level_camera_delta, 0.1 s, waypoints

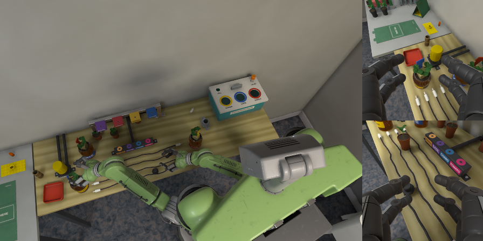R -63 1342 472, -81 57 15, 17 -1 98, 37, tips 19 -26 147, 18 27 147, -18 26 146, -18 -26 147. L -453 1165 349, -81 57 9, 11 0 99, 57, tips 18 37 147, 18 -37 147, -18 -37 147, -18 37 147. Base. Camera 1446, 2 88 47, 100 -2 0

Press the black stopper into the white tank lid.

R495520470499494499499t500499500i500500500m500500500r500500500 L500500500500500500499t500500500i500500500m500500500r500500500 B500500500
